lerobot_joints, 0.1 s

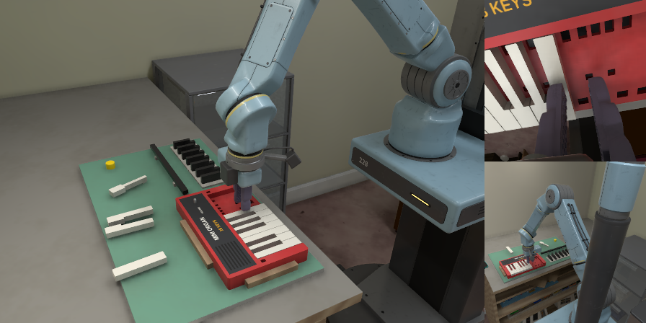R joints 4 42 12 107 -28 39 10, 558 39 51, 0 -3 -100, 1 -100 3, 18. Torso joints 524. Base. Camera 855 626 514, -39 -78 -49, -90 44 0
{"j1.pos": 3.7, "j2.pos": 41.5, "j3.pos": 12.3, "j4.pos": 106.8, "j5.pos": -27.8, "j6.pos": 39.3, "j7.pos": 9.5, "grip.pos": 25, "t1.pos": 523.6, "forward.pos": 0.0, "left.pos": 0.0, "turn_left.pos": 0.0}

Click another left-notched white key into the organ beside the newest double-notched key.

{"j1.pos": 4.7, "j2.pos": 41.2, "j3.pos": 12.8, "j4.pos": 103.7, "j5.pos": -28.2, "j6.pos": 43.4, "j7.pos": 6.6, "grip.pos": 25, "t1.pos": 523.8, "forward.pos": 0.0, "left.pos": 0.0, "turn_left.pos": 0.0}
